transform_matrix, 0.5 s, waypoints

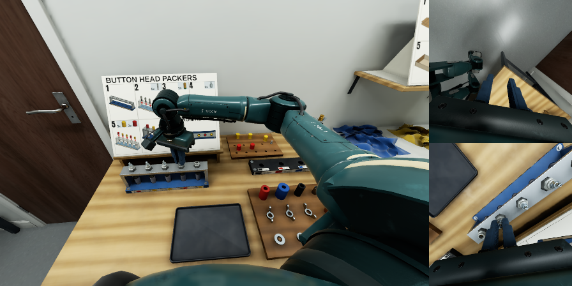R 491 -133 118, 0 -2 -100, 79 61 -1, 10. L 330 330 238, 0 1 -100, 100 0 0, 29. Base. Head -30 39. Camera 103 -43 502, 67 -39 -63, -51 -86 0
right matrix: -0.612 0.791 0.003 0.491 0.791 0.612 -0.024 -0.133 -0.021 -0.012 -1.000 0.118; gripper: 0.010
left matrix: 0.003 1.000 0.005 0.330 1.000 -0.003 0.007 0.330 0.007 0.005 -1.000 0.238; gripper: 0.029
base: 0.000 0.000 0.000
head: -0.530 0.680

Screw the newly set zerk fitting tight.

right matrix: 0.286 0.958 -0.002 0.491 0.958 -0.286 -0.022 -0.133 -0.022 0.004 -1.000 0.118; gripper: 0.006
